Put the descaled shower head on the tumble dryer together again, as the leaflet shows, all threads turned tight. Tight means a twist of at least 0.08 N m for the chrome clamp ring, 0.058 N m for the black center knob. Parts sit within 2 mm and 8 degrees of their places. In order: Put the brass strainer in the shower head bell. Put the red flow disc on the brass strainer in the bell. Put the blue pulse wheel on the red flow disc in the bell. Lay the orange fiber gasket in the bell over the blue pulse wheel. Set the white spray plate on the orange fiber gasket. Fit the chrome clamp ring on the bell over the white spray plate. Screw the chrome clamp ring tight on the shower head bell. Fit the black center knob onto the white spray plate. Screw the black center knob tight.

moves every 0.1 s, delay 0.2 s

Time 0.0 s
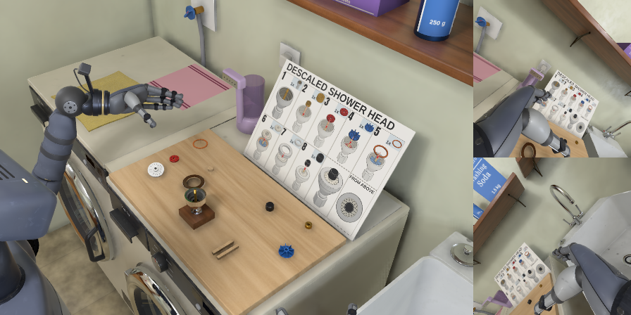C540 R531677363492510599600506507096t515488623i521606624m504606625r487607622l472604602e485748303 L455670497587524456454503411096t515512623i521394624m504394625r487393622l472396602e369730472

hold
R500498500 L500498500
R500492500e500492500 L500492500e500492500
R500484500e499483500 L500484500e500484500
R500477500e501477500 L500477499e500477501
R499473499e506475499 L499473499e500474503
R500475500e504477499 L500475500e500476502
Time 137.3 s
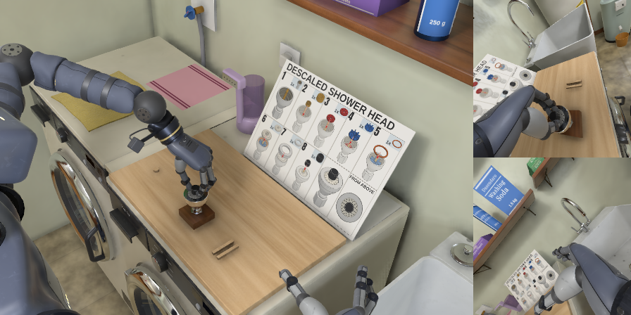C540 R531652363492510599600506507096t515488623i521606624m504606625r487607622l472604602e485723303 L473701462500600500412500548013t515467624i523439625m506439625r490457556l478458551e378637491

L500500500500546500500e531510500
L500500500500551500500
L500500499500553500500t500485495
L500500499500552500500t500483494i499508497e547502490
L500500499501552500500
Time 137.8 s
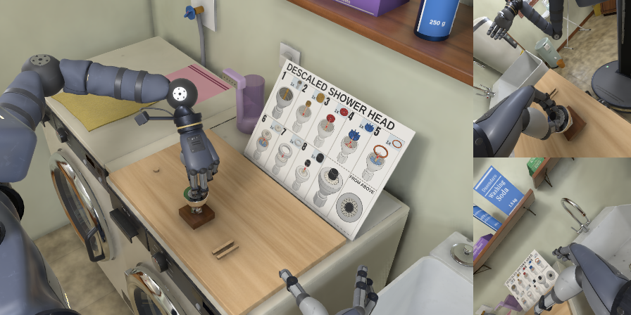C540 R531652363492510599600507507096t515488623i521606624m504606625r487607622l472604602e484723303 L474701462500600500480500598013t515467624i523439625m506439625r490457556l478458551e395644491

L501499500501553500500
L501500499501553500500e543499483
L500500499501542500500
L500499500501522500500
Lt496483494i498510497
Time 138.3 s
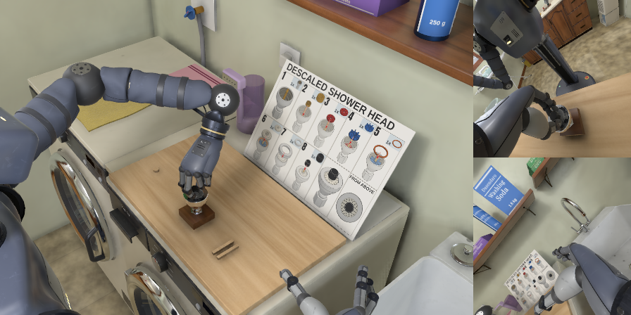C540 R532652363492510599600507507096t515488623i521606624m504606625r487607622l472604602e485723303 L474701462501600499565501576013t518467624i524438625m506440625r490457556l478458551e416644484

hold
hold
Lt495483494
L500500500501501500500
hold
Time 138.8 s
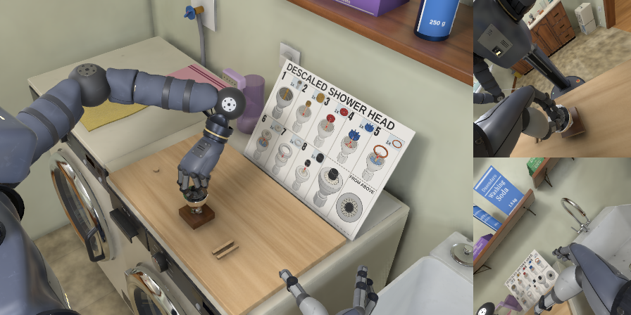C540 R531652363492510599600507507096t515488623i521606624m504606625r487607622l472604602e485723303 L474701462500600499569500573013t518467624i523438625m506440625r490457556l478458551e417644483

Lt494483494
L500500501
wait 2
L500500500500501500500t497491497i499506498m500504498
L500499500500503500500t500499500i500501500m500501500
L500499500500501500500t501501500i500499500m500499500
L500498501500498500500t500503500i500497500m500497500
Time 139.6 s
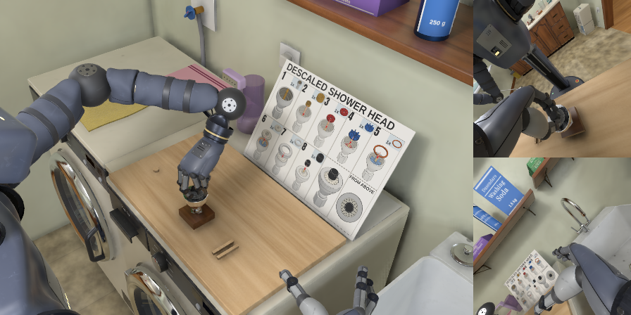C540 R531652363492510599600506507096t515488623i521606624m504606625r487607622l472604602e485723303 L474701462500600500570500571014t516467624i523438625m506440625r490457556l478458551e418644483

L499494501t500504500i500497500m500496500
L498489500t499507500i500493500m500492500r500501502l500501501
L496483497502500496500t499507500m500491500r500501504l500501504
L493479496505500491500m500494500l500501503e480483507
L490479495507500487500r500501506l501501505e472481509
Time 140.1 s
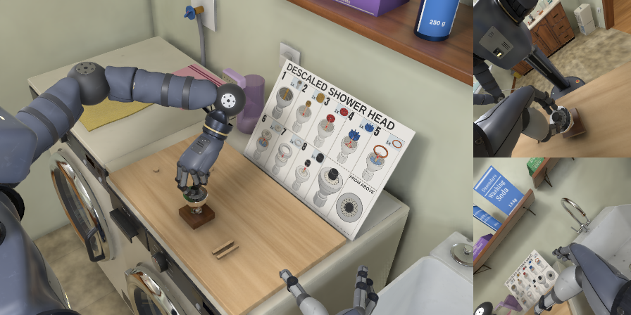C540 R531652363492510599600507507096t515488623i521606624m504606625r487607622l472604602e485723303 L474698462501600500569499572026t516474624i523431626m506433625r490458557l478459551e417643483

L488481494507500485500l500500503e467485510
L488482493507500483500r500500504l500500503e466488509
L487484493508500484500r500500502l500500502
L485485492508500484500r500500502
L485486491508500484500
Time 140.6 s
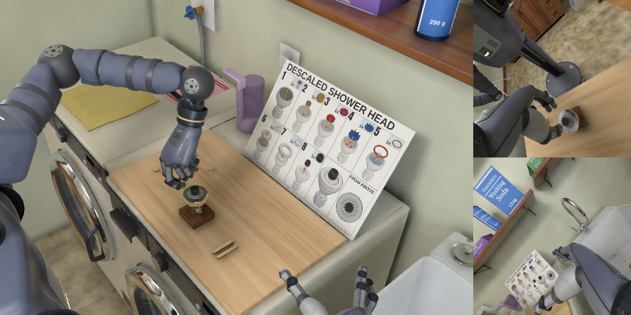C540 R531652363492510599600506507096t515488623i521606624m504606625r487607622l472604602e485723303 L468687459530594516564468570033t516477624i523429626m506429625r490459564l478460557e399634488

L484487491509500485500r500500502l501500501
L483488491509500485500
L484490492508500486500
L486492493507500488500l500501501
L491495495505500492500
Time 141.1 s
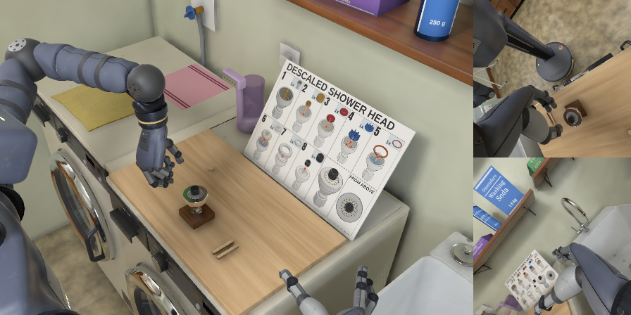C540 R531652363492510599600506507096t515488623i521606624m504606625r487607622l472604602e485723303 L462680455553580529553442563033t516477624i523429626m506429625r490459566l479460559e385632490

L495497497502500495500
L497499498501500497500e494497499
hold
hold
hold
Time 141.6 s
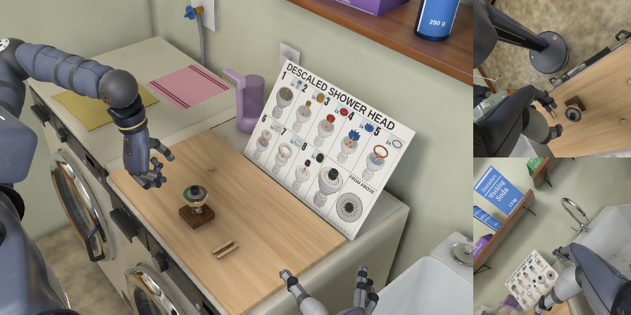C540 R532652363492510599600507507096t515488623i521606624m504606625r487607622l472604602e485723303 L458677453562571534545432558033t516477624i523429626m506429625r490459566l478461560e377632490

hold
L500499500
hold
hold
hold
